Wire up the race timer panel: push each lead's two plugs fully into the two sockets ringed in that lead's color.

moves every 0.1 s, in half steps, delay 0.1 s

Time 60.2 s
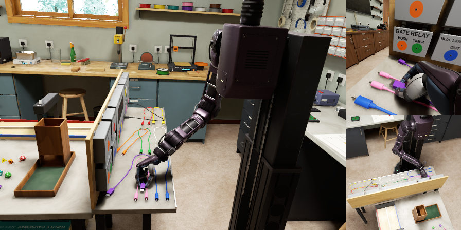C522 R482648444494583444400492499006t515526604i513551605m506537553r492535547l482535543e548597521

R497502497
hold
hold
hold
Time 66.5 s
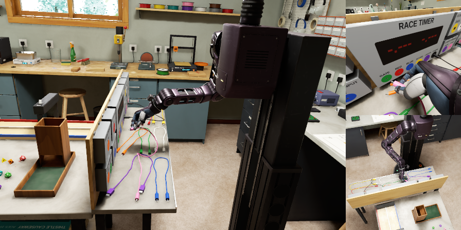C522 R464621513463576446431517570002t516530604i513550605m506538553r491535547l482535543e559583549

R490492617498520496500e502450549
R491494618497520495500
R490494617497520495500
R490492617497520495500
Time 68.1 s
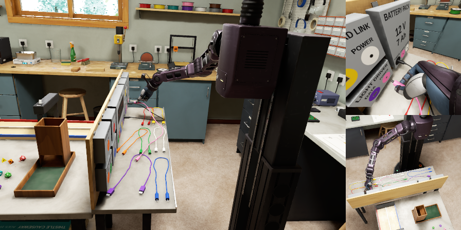C522 R456624602448576462481533592000t517531604i513550605m506538553r491536547l482535543e541561566

R475540502500510497500i502479490
R473520497t502520491i498477489
R478504494t503516493i501481492
Rt502510496i502489496r500501499
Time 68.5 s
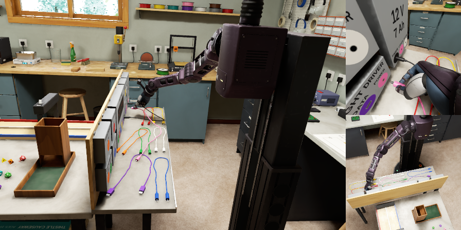C522 R451633603446577465488535593000t516531603i513550605m506538553r491536547l482535543e529566559

R498498496t500507498i500491497
Ri497490496
R500498497i499491496
Rt500509497i500492497
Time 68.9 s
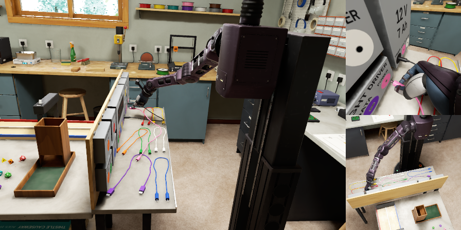C522 R450633603446577465488534593001t518530604i514550605m506538552r491537547l482535543e527566558

hold
hold
hold
R503496497
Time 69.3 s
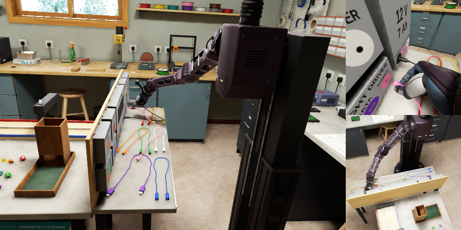C522 R449633603446577465489534593001t518530604i513550605m506538552r491537547l482535543e527566558

R504494496
hold
hold
R503498497
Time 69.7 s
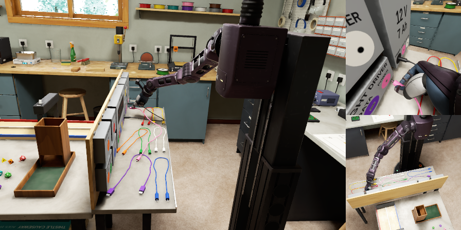C522 R450632603446577465489534593001t518530604i513550605m506538552r491537547l482535543e528566559

hold
hold
R500498497504496501500
R498498496510492501500
R496498496517484502500
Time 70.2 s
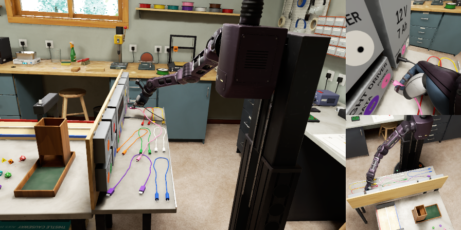C522 R450632603446577465488533593001t518530604i513550605m506538552r491537547l482535543e528566559

R496496496521478503500
R494496495519480503500
R496496496514486502500
R498498496509492502500
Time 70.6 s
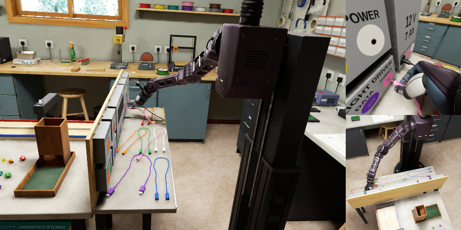C522 R449632603449580469476522595001t518530604i513550605m506538552r491537547l482535543e529567559

R500498497504496501500
hold
hold
Rt498509497
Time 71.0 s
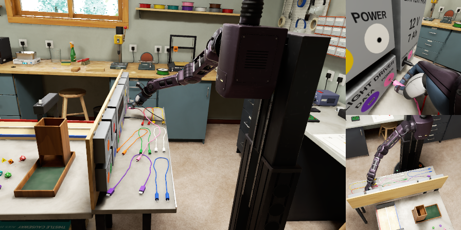C522 R448632603450581470472518594001t518530604i513550605m506538552r491537547l482535543e529567559

hold
hold
R498496496500498500500
R497496495501496499500
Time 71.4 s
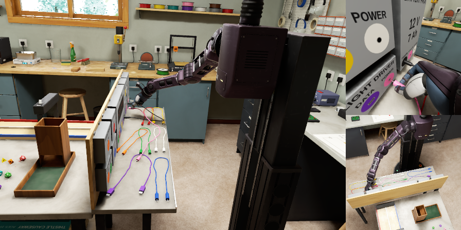C522 R448632603450581470472518594001t517530604i513550605m506538552r491537547l482535543e529567559

R494496495
R494498495
R496498496499502499500
R496498496499504499500
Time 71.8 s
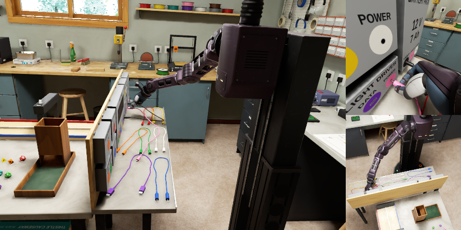C522 R447632602451582469470517594001t517530604i513550605m506538552r491537547l482535543e527567558

R496496496501506499500
R496496496501508499500
Rt501511496i502490497
Rt501513495i502488496
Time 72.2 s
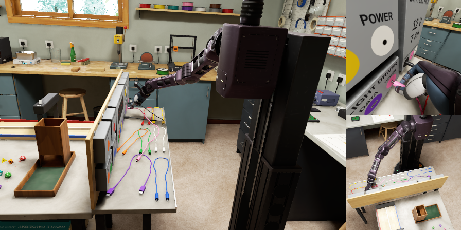C522 R446632603451582471474518595001t516530604i513550605m506538552r491537547l482535543e526567558

Rt502515494i503485495
Rt502517493i503483493
Rt502519492i503481492
Rt502521490i503479490
